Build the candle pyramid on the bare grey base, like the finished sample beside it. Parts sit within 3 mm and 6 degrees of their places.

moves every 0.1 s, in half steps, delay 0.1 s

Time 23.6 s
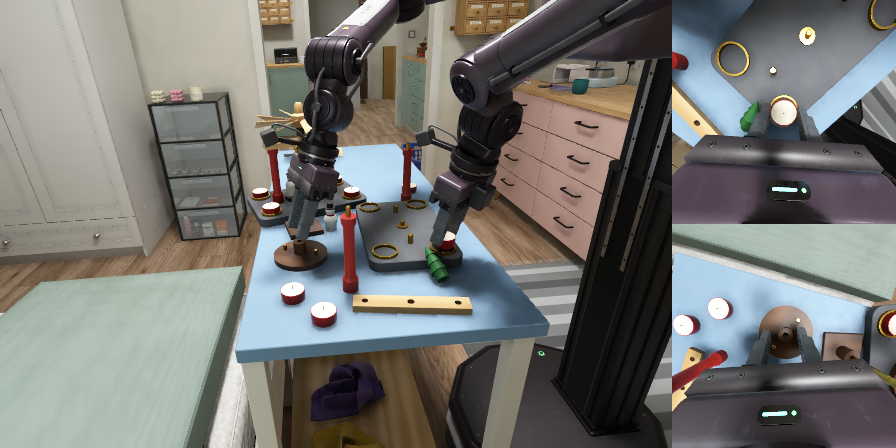C525 R477578409469594486459500591038e540480478 L542581403482596519572500569037e571481322

L504510502
L504512502
L504514502
hold
L504506500
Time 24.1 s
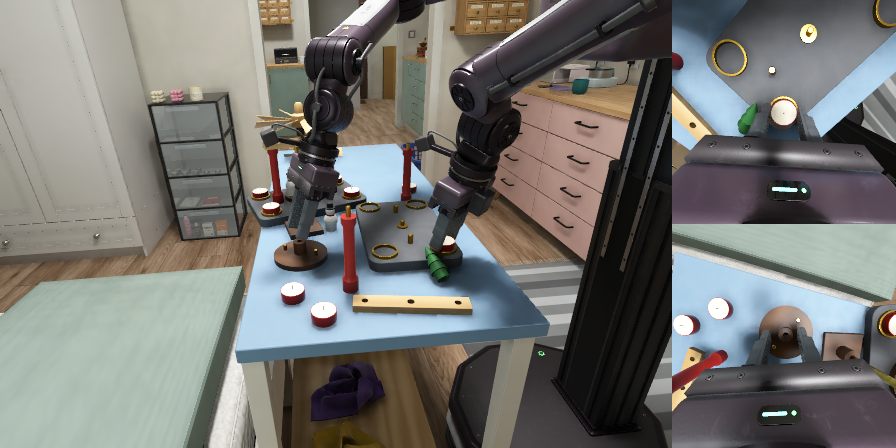C525 R477578409469594486459500591038e540480478 L542583403482596519572500569037e570482322

hold
hold
R545524485
R546542487
R546546487500490496500
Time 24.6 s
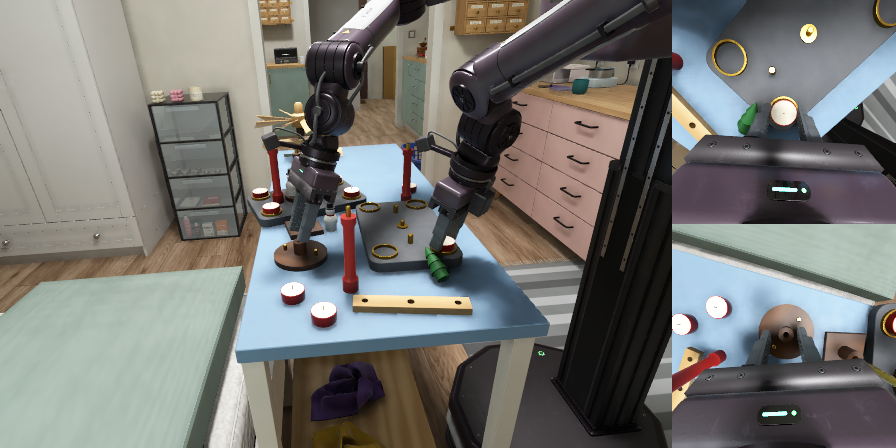C525 R478581409469594486459500591038e541481477 L542583403482596519572500569037e571482322

R545538485498490494478 L503504501500500500512
R547524481
R549514480 L504502502
hold
hold
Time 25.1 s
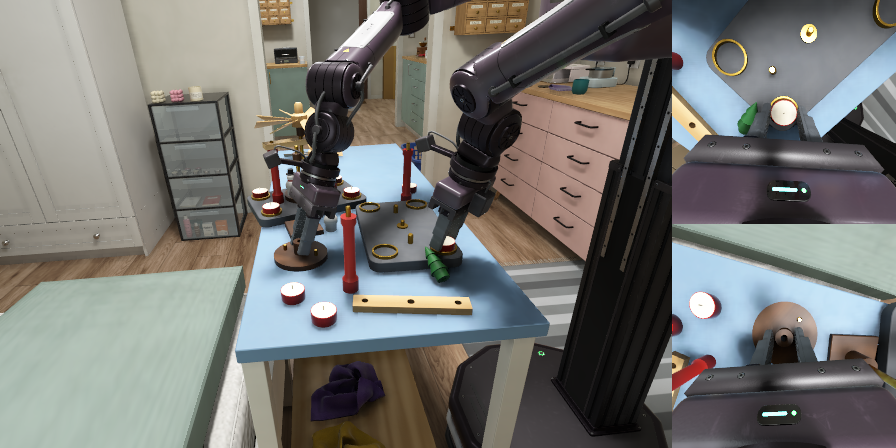C525 R478587409469594487459500591023e542486475 L542583403482596520572499569037e571482322

hold
hold
L504500500
R554500480500488496490 L504496500
R553484483500484496500 L504484502
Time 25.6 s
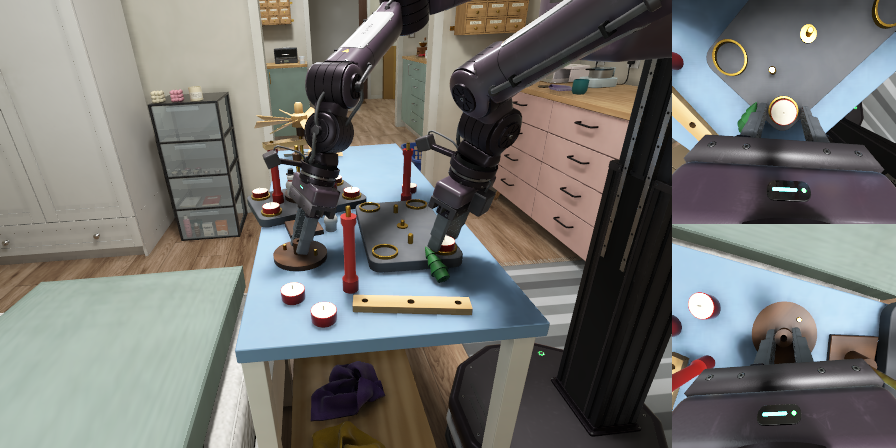C525 R477587409469594487459499591023e542485476 L542582403482596520572499569049e571482321

R555470489498474497500 L502470499
R569468501498450497500e493478519 L489456476498494501500
R586470512501426497500e491468534 L475452450498488501500
R589476517501414497500e494472532 L467460431499482498500
R590484518501412497500e499476524 L464470421499480498500
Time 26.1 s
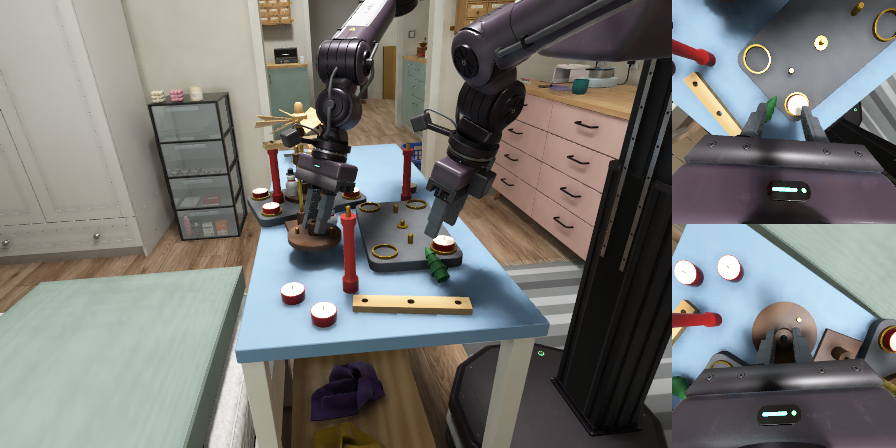C525 R487578412476594476427499568023e539477487 L538572395481596518568500574049e575477317

R590488518499412498500e498482515 L462478418500480500500
R588490522499414498500e499482503 L460482416498482501500e516488488
R579490528502416499500e499480491 L460480416498480501500e508484495
R575488528500416500500e497476481 L460478419500480500500
R576492530500416500500e499496479 L466484424499482498500
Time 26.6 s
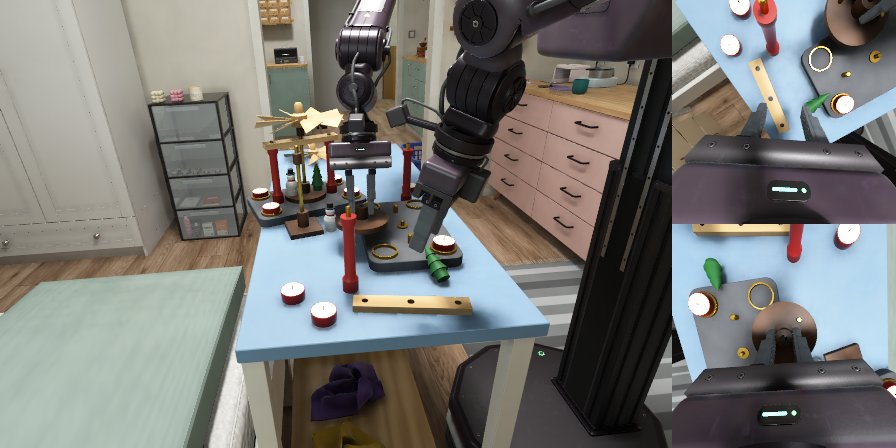C525 R509574417503594466400500492023e539465499 L526565372478596514552499585049e589470307

R576492530502416499500e495500474 L471484433497484499500
R574500531502422499500e496506464 L479488449498488501500
R565508527500432500500e495512463 L487492468500492500500
R545520519500454500500e492522462 L496498486
R525524513500476500500e495532466 L502500496
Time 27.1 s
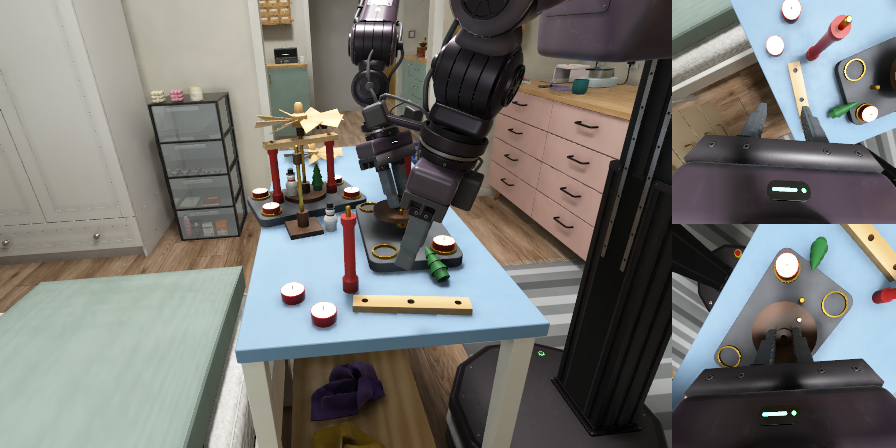C525 R528574424524594476430500429023e540460499 L518562358476596512542499591049e595468305

R512518507e495528470
R505508504502498499500e495524470
Re495518470
L506502501
hold
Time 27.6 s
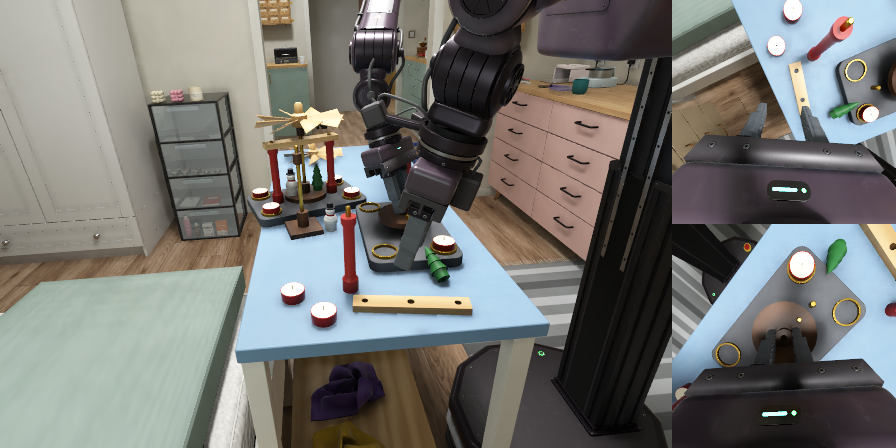C525 R529577425526594478435501424023e539463497 L518562358476596512542499591049e595468305

hold
R504502507
R503502508
hold
hold
hold
